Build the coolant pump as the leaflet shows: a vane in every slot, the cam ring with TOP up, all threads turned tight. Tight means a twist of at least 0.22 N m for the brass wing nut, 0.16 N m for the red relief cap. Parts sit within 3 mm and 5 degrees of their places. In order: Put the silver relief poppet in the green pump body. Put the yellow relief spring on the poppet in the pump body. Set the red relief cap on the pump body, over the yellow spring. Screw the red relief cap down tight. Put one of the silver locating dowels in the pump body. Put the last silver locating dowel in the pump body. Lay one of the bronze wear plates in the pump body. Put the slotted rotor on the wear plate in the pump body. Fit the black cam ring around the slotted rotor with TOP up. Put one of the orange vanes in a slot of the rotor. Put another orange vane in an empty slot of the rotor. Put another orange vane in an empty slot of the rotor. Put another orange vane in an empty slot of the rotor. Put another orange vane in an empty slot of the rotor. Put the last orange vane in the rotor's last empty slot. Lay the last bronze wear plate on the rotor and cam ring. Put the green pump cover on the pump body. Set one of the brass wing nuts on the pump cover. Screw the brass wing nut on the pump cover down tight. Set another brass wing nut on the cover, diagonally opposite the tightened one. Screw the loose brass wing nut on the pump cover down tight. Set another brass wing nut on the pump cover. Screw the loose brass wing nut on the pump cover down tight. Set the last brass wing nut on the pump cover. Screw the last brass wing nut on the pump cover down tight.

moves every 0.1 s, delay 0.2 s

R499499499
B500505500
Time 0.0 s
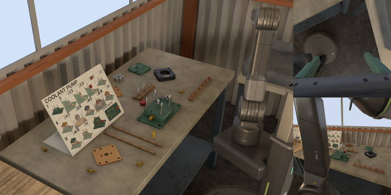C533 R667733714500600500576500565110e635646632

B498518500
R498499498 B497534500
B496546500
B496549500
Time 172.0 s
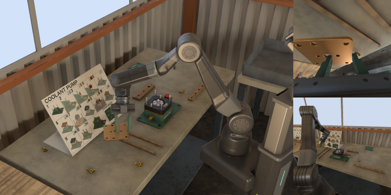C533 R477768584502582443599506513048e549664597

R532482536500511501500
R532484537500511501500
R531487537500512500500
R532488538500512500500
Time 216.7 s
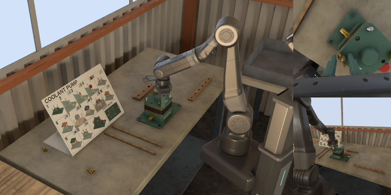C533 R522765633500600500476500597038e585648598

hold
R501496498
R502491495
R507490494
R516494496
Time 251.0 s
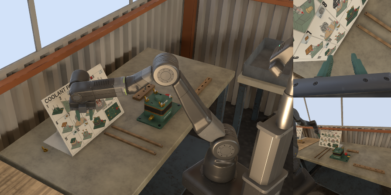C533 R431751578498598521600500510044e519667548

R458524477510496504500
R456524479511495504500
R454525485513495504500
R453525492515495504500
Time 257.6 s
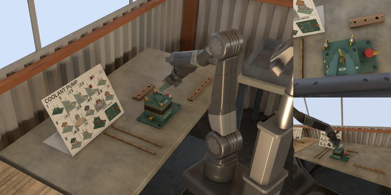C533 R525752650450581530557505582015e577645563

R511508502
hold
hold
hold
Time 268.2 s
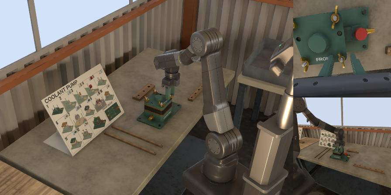C533 R534766652500600500555500583040e562653583

hold
hold
hold
hold
hold
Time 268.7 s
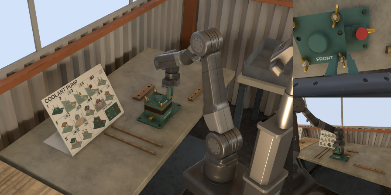C533 R534766652500600500555500583015e562653583

R500499500500503500500
R500499500500520500500
R500499500500537500500
R500499500500546500500
R500499500500548500500
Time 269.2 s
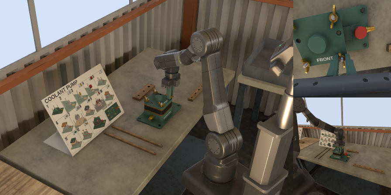C533 R534766652500600500565500576015e562653583

R500499500500549500500
R501499500500549500500
R501499500500549500500
R501499499500546500500
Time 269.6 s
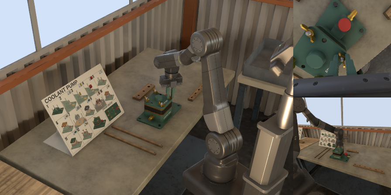C533 R534766652500600500598500518015e562653583

R501499499500529500500
R501499499500512500500
hold
hold
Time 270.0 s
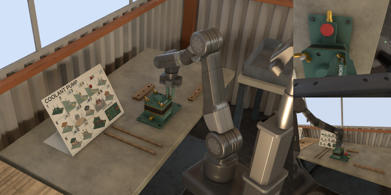C533 R534766652500600500592500460015e562653583

R501499499500501500515
hold
hold
hold
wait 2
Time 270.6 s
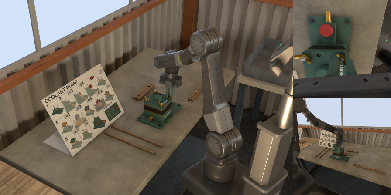C533 R534766652500600500591500458015e562653583

R500497499
R500487499
R501475499
R502462497
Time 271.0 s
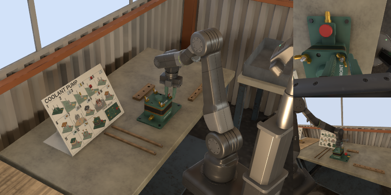C533 R534766652500600499591500458030e562653583

R504455493500500500540
R511461479500500500540
R518472464500500500540
R522480456500500500540
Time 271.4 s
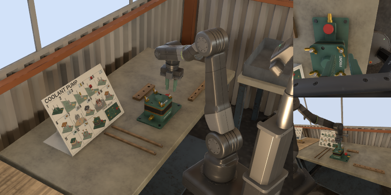C533 R535751651500600500591500458030e567649576

R523484456500500500540
R519488464500500500540
R513492474
R506496487
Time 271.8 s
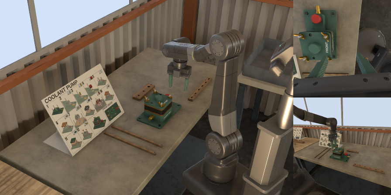C533 R543742635500600500591501458078e578645558

R502499496
hold
hold
hold
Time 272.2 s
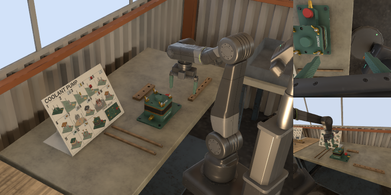C533 R547739628500600500591501458110e583644551

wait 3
R499500499
hold
hold
R500500500
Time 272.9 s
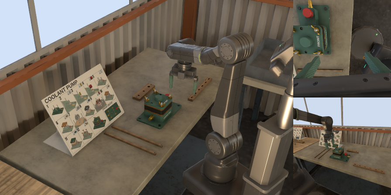C533 R547739628500600500591500458110e583644551

hold
hold
hold
hold
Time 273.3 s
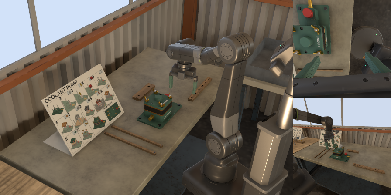C533 R547740628500600500591500458110e583644551

hold
hold
hold
hold
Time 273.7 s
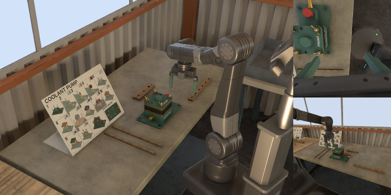C533 R547740628500600500591500458110e583644551

done
